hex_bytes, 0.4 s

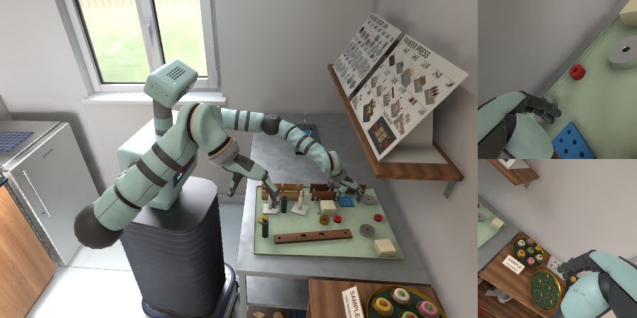R 12 438 486, 0 100 0, 96 0 -29, 81, tips 13 -10 103, 18 89 104, 3 90 105. L 408 837 898, 0 100 0, -100 0 6, 70, tips 13 2 104, 20 -80 105, 5 -81 105. Base. Camera 874, -2 57 82, 100 4 0

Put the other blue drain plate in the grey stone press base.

8008008008008008000008008008008008008008008008007F87FD812800800800208800800800800800800800800800800800800
